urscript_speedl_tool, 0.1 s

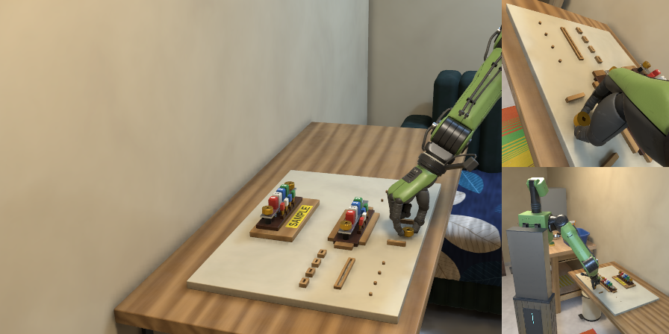R 315 632 1294, 0 100 0, -96 0 -28, 9, tips 15 29 124, 16 63 125, 6 44 68, -10 40 59. Base. Camera 1491, -2 34 94, 100 5 0

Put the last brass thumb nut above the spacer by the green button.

speedl(in_tool([-0.004, -0.003, -0.078, 0.08, -0.01, -0.09]), a=5)
rq_move(255)
set_thumb([0.000, 0.000, 0.000])
set_index([0.000, 0.000, 0.000])
set_middle([0.000, 0.000, -0.017])
set_ring([0.000, 0.010, -0.018])
set_base([0.000, 0.000, 0.00])
